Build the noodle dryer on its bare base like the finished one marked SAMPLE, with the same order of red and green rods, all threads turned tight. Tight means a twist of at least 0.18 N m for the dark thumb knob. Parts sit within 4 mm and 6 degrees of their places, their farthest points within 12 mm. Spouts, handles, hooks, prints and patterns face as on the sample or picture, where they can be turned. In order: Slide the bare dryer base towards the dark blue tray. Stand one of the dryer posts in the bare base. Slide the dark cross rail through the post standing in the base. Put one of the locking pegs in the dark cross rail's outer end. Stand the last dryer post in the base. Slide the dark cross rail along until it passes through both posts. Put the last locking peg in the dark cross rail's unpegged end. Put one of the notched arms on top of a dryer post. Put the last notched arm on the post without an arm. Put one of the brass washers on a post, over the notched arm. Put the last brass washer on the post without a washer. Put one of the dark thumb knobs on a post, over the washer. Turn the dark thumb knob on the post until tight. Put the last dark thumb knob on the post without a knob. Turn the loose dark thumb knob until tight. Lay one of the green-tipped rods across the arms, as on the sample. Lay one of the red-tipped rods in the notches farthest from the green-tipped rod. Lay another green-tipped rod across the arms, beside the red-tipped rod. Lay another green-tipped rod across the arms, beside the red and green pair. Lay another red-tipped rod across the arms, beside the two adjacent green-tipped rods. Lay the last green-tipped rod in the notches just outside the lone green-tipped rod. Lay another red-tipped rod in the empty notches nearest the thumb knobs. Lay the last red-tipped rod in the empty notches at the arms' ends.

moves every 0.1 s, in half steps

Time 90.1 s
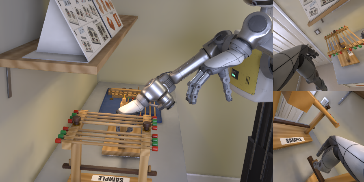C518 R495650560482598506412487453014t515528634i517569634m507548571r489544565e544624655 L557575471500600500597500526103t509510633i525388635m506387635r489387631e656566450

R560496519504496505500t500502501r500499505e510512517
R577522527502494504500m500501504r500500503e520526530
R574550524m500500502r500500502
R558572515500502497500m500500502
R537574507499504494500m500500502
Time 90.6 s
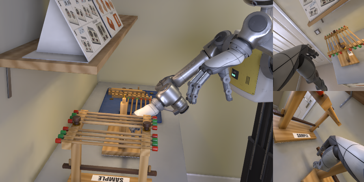C518 R511658565480598506414485451012t515530635i516571635m507547579r489543571e551631661 L557575471500600500597500526103t509510633i525388635m506387635r489387631e656566450

R520562503499504494500
R509536502498502496500
R505514504498502499500
hold
hold
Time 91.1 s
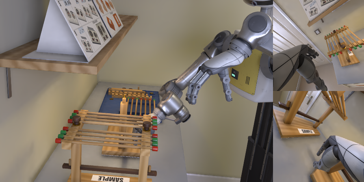C518 R514667565482598506412487453012t515530635i516570635m507547580r489543571e555636661 L557575471500600500597500526103t509510633i525388635m506387635r489387631e656566450

hold
B498496500
B494486501
B489473501
B484462502
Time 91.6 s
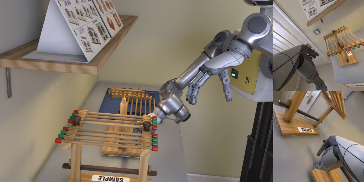C518 R515668569482598507413487453012t515530635i516570635m507547580r489543571e556636668 L558576475500600501597500526103t509510633i525388635m506387635r489387631e657566456

B479453502
B476445503
B475442503
B475442503
B476444503
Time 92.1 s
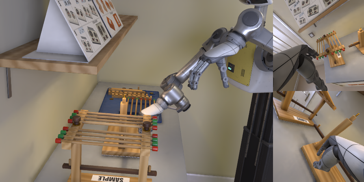C518 R520667600482598506413487452012t515530635i516570635m507547580r489543571e560636697 L564575507500600500596500527103t509510633i525388635m506387635r489387631e663566486

B479449503
B483458502
B487469501
B491481501
hold
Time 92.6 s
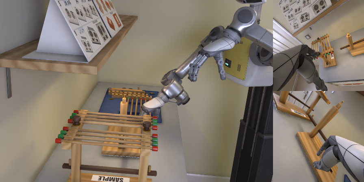C518 R523667621482598505413487452012t515530635i516570635m507547580r489543571e562636717 L567575528500600500596500527103t509510633i525388635m506387635r489387631e667566507

hold
hold
hold
hold
hold
